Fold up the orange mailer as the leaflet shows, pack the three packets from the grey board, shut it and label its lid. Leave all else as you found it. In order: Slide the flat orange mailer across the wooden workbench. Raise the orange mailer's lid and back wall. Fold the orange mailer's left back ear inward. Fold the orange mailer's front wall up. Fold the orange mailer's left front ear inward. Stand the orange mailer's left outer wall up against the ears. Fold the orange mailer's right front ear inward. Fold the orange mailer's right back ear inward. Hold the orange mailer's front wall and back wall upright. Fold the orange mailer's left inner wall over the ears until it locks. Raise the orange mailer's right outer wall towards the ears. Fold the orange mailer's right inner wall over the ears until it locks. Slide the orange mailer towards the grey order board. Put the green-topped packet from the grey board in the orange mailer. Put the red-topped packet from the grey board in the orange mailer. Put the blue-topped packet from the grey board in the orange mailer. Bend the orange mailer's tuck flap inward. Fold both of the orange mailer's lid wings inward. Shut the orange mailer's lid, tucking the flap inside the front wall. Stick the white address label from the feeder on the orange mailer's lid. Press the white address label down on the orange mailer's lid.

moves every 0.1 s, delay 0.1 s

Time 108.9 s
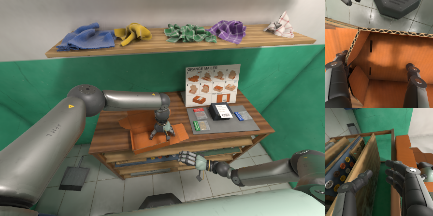C548 R529686320408521532480402507030t500475645i523524647m500523647r477524647e619599282 L500671350500600502404500473126t500576645i523426647m500426647r477426647e442562319 E493548

L499507499t500498501i500501500
L499507496500501500500t500497502r500501499
L499507492500504500500t500496502
L500508487500507500500t500494503i500502501
L500508483500508500500t500493503m500501500
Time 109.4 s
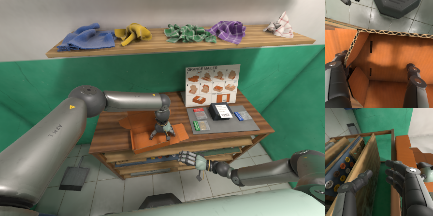C548 R529686320408521532480402507030t500475645i523524647m500523647r477524647e619599282 L500671350500600503403500475126t500577644i523425646m500426647r477427646e442562319 E493548

L500508481499508500500t500492503i500505502m500502500
L501508482499508499500
L501508482499508499500
L501508482499508499500t500499500i500503501m500502501r500500501
L500508485499507499500i500504502m500503502r500504503
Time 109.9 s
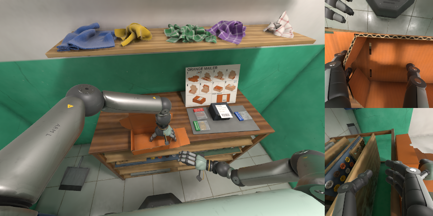C548 R529686320408521532480402507030t500475645i523524647m500523647r477524647e619599282 L501671344499600503401500488126t500576645i523424646m500425646r477426646e441561319 E493548

L499508490t500498501i500506503m500505503r500507504
Lt500496502i500508504m500507504r500507504
Lt500495503i500509504m500507504r500505503
L498508494t500493504i500509504r500503502
hold
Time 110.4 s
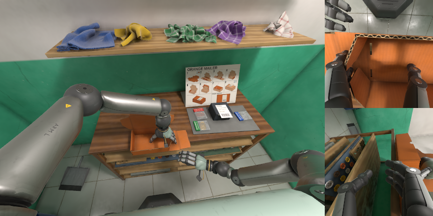C548 R529686320408521532480402507030t500475645i523524647m500523647r477524647e619599282 L502671342501600503400501493126t500578644i523426647m500427648r477428648e439561319 E493548

hold
L498509494499501501500
L497508494
L497507494500500497500
L496505495502498492500
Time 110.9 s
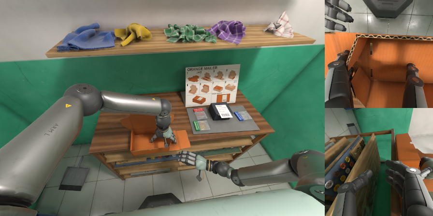C548 R529686320408521532480402507030t500475645i523524647m500523647r477524647e619599282 L502671342501600503400501493126t500577645i523427648m500427648r477429649e440561320 E493548

L495504496503497488500i500496497m500493496r500493496
L495505497503496486500m500493496r500493496
L497508497502497488500i500493497m500495497r500496497
L499500500500500501500i500498499m500500499r500500499
hold
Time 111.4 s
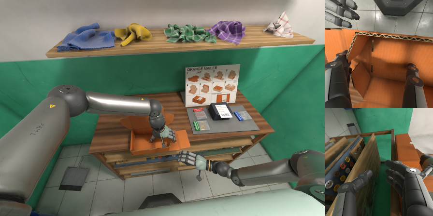C548 R529686320408521532480402507030t500475645i523524647m500523647r477524647e619599283 L501669342513599509401514490126t500578645i523426646m500425646r477424646e428561319 E493548

hold
hold
L498500498500500497500
L499501498
L501505498499500498500t500499500
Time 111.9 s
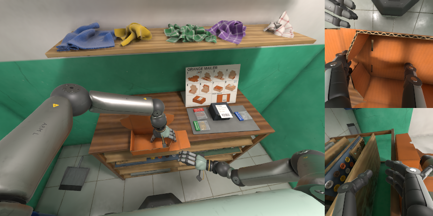C548 R529686320408521532480402507030t500475645i523524647m500523647r477524647e619599282 L501669342509599508401510490126t500572647i523426646m500426646r477426646e431560319 E493548

L501511497498501498500
L499511496499500495500
L496506497501498489500
L495506497502497487500
L496510497
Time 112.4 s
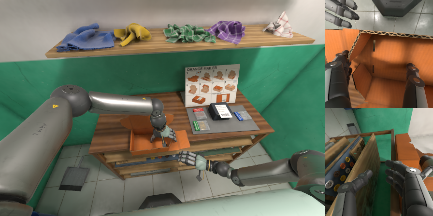C548 R528686320408521532481402507030t500475645i523524647m500523647r477524647e618599282 L501669343512599508401513490126t500577645i523426646m500426646r477426646e428561319 E493548

hold
hold
hold
hold
Lt500493503
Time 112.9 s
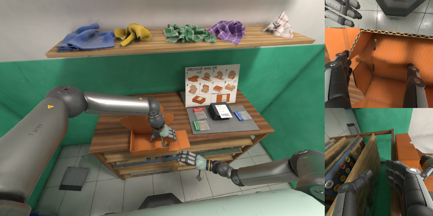C548 R529686320408521532481402507030t500475645i523524647m500523647r477524647e619599283 L501668343514599509402515489126t500577645i523426646m500426646r477426646e426562319 E493548

Li500504501m500505501r500505501
L497512496i500518505m500518505r500519505
Li500521505m500521505r500521505
Li500521504m500521504r500521504
Li500521502m500521502r500521502
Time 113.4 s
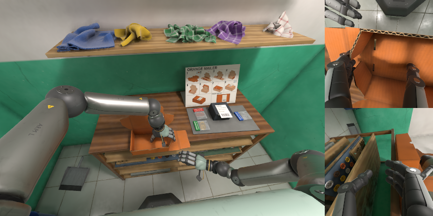C548 R529686320408521532480402507030t500475645i523524647m500523647r477524647e619599283 L501668343514599509402515489120t500577645i523439650m500439650r477440650e427562319 E493548

Li500521501m500521501r500521501
Li500521500m500521500r500521500
Li500520499m500521499r500519499
Li500520497m500520497r500514497
Li500520496m500515497r500510497
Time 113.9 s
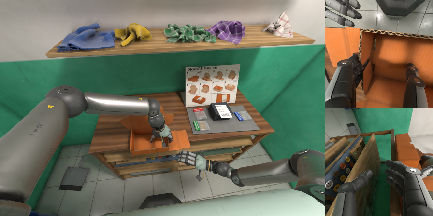C548 R529686320408521532480402507030t500475645i523524647m500523647r477524647e619599283 L501668343515599509402515489091t500577645i523467652m500468652r477469652e427562319 E493548

Li500519495m500508497r500509497
Li500514495m500504497r500510496
Li500506496r500510496
Li500496498r500509496
Li500492498m500499499r500508495
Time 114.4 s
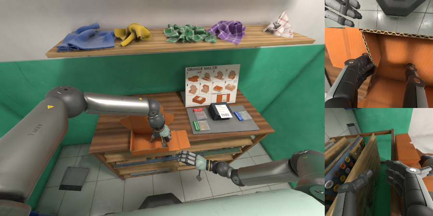C548 R529686320408521532480402507030t500475645i523524647m500523647r477524647e619599283 L501668343515598509402516489076t500576645i523490646m500483647r477482647e426562319 E493548

Li500491498r500505496
hold
hold
hold
hold
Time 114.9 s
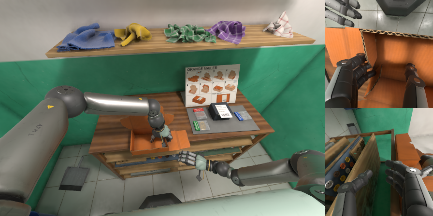C548 R529686320408521532480402507030t500475645i523524647m500523647r477524647e619599283 L501668343515598509402516489076t500576645i523480644m500482646r477488643e426562319 E493548

R496497513t500501500i500499500m500499500r500498500
R493493525500499499500
R493486521
R495479512500499498500
R496472506499498495500
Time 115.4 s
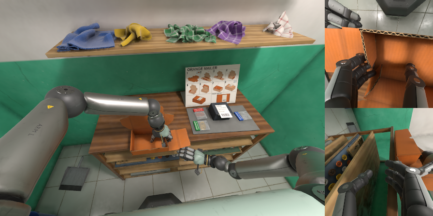C548 R527683327407521531480402507028t500476645i523523647m500522647r477521647e619597285 L501668343515599509402516489076t500576645i523479644m500482646r477488643e426562319 E493548

R496468502498497493500
R494468501497493489500
R491472500496488486500m500503500e511458513
R490478501497486485500
R490484502498485486500m500504501
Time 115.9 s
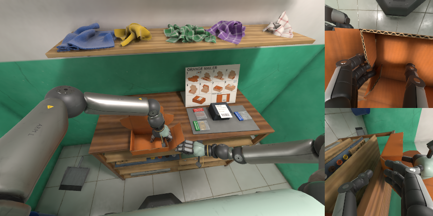C548 R524668329410537520463407508025t500476645i523523647m500519646r477521647e627578289 L501668343515598509402516489076t500576645i523479644m500482646r477488643e426562319 E493548

R490488503499485488500m500505501
R490490504499486490500 Li500508502r500493504
R493496503m500508502 Li500508501r500492504
R496501501500499501500m500509502 Li500508501r500491504
R503509498501509508500m500509502 Li500505502m500497502r500492504
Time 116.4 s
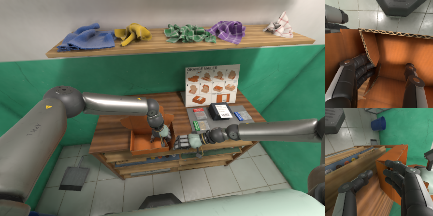C548 R521663330416554500446416499025t500476645i523523647m500519646r477521647e625568297 L501668343516598509402517489073t500575646i523486644m500484646r477483646e426562319 E493548

R508515496501518514500m500508501 Li500500503m500495503r500492504
R511521495502520517500 Li500492504m500494503
R511525496503517517500
R507530498503512514500m500501500e485542492 Li500492498m500502498r500507496
R503530498503507510500m500499500 Li500492498r500507497
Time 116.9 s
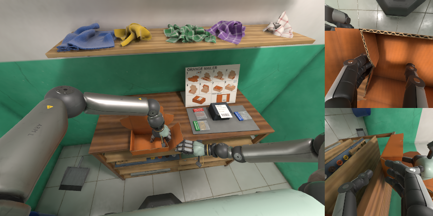C548 R525671329408532524469405508033t500476645i523523647m500527647r477521647e626582288 L501668343515598509402516489080t500576645i523484649m500478649r477475650e426562319 E493548

R501519498502504506500m500496500 Li500492498r500508496
Rm500495499 Li500495498r500509496
R500501500 Li500501498r500510495
Li500509498r500509496
Li500512499r500505498
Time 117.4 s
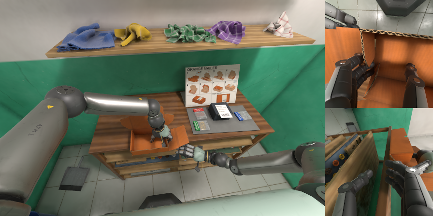C548 R526679329408522531479403507030t500476645i523523647m500523647r477521647e621593287 L501668343515599509402516489076t500576645i523475646m500482646r477485645e426562319 E493548

Rm500499500 Li500508502r500500501
hold
hold
hold
hold
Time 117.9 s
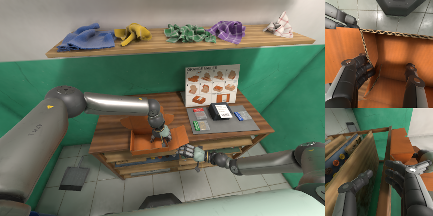C548 R526679329408522531479403507028t500476645i523523647m500522647r477521647e621593287 L501668343515598509402516489076t500576645i523483647m500482646r477486645e426562319 E493548

Lt500499500i500487501m500486501r500489500
Lt500499500i500480503m500480503r500484502
R499500500 Lt500499500i500480503m500480503r500481504
Li500480501m500480501r500480502
Lt500499501i500479499m500480499r500480501
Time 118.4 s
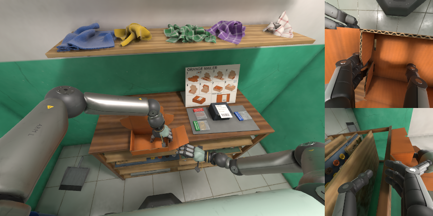C548 R526679329408523531479403507028t500476645i523523647m500522647r477521647e621593287 L501668343515598509402516489096t500577644i523465650m500463649r477470648e426562319 E493548

Li500479499m500481499r500480500
Li500479497m500486499r500480498
Li500480496m500490500r500483499
Rr500501500 Li500480495m500492500r500487499
Li500489498m500493500r500491500
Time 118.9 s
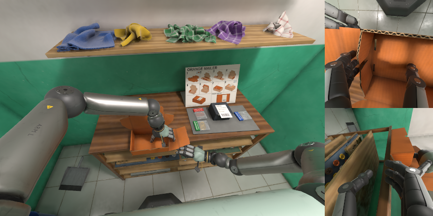C548 R526679329408522531479403507028t500476645i523523647m500522647r477521647e620593287 L502668343515598509402516489119t500578644i523437647m500441648r477442647e426562319 E493548

Li500498501m500493499r500492499
Lm500493499r500492499
L496509496t500496501i500498500m500492498r500492499
L496494496i500496500m500493499r500493500
L496478496t500496501m500495499
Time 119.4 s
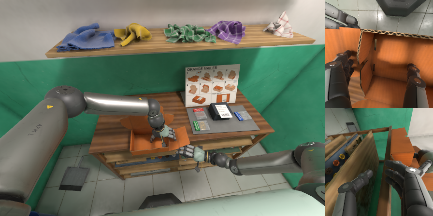C548 R526679329408522531479403507028t500476645i523523647m500522647r477522647e620593286 L501668343515599509402516489126t500577644i523429647m500430647r477429646e426562318 E493548

L497464498
L493462496500500498500t500501500e484478498
L481471495499500501500e485478498
L468482493499500504500
L457488492498500505500
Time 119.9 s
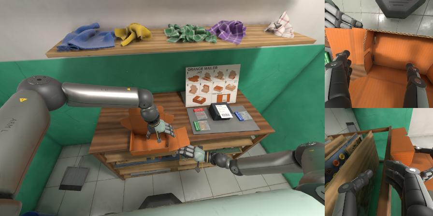C548 R527679328408522531479403507028t500476645i523523647m500522647r477522647e621593286 L495652341517598508402518488126t500576645i523425647m500426647r477426647e417552317 E493548

L452491492497500506500
L451498492496500508500
L453505492496501510500e488492495
L460516494496501511500e497499500
L468526496496500510500e505507503
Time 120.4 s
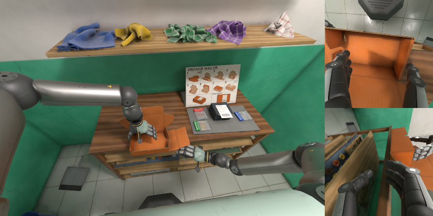C548 R527679328408523531479403507028t500476645i523523647m500522647r477522647e621593286 L470652337503600502401503489126t500576645i523426647m500426647r477426647e405547313 E493548

L480531497498500507500e508516504
L491531499499500504500e509518503
L499526500
L503521499
L503512499
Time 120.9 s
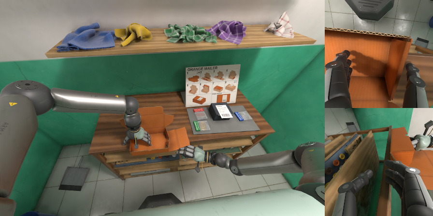C548 R527679328408523531479403507028t500476645i523523647m500522647r477522647e621593286 L463668336494600498401493489126t500576645i523426647m500426647r477426647e409554314 E493548

hold
hold
hold
L499501499
L499504499
L499506499
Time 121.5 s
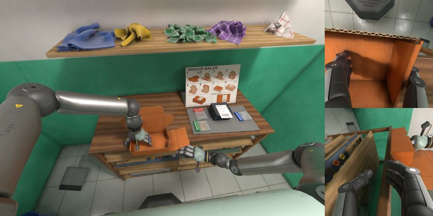C548 R527679328408523531479403507028t500476645i523523647m500522647r477522647e621593286 L463670336494600499401494489126t500576645i523425647m500426647r477426647e410556314 E493548

L499507499
L499508499i500501500
L499509499
Lr500501500
L500509499
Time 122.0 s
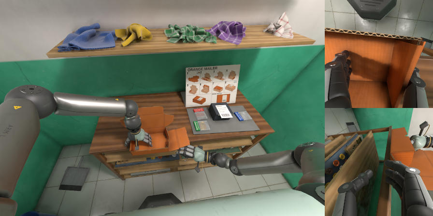C548 R527680329408523531479403507028t500476645i523523647m500522647r477522647e621593287 L463671337497600500401497489126t500576645i523425646m500425646r477425646e408558314 E493548

L500509499i500502501
Lm500501501
Lt500499500r500502501
hold
Li500503501m500502501
R498492500499499498500 L500509498
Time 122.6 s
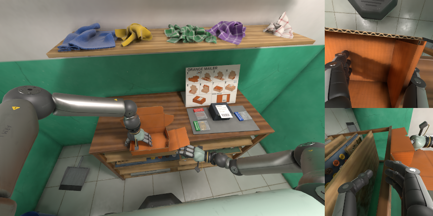C548 R527680329408523531478403507028t500476645i523523647m500522647r477522647e621593287 L463671337498600500401498489126t500575645i523425646m500425647r477425646e407558314 E493548

R495479499498498495500 L500510498
R493471500498495491500
R491472501497490487500
R491478505497485486500
R492485511498481487500 Li500503502
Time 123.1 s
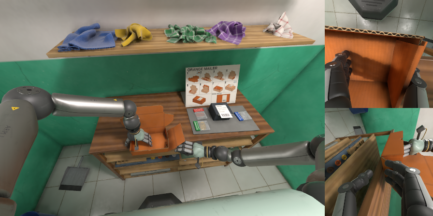C548 R524670329409535523466406508027t500476645i523523647m500521646r477522647e627580289 L463671338499600500401499489126t500575645i523426646m500426647r477426646e407558314 E493548

R491488517499480488500m500502501e485475533 L499511498r500502501
R489489518499481488500e479478536
R487488518500486489500 Lt500501500
R484485515500493491500m500502500 Lm500503501
R483482513501499494500i500502500m500503500 L499511494i500506502m500504501
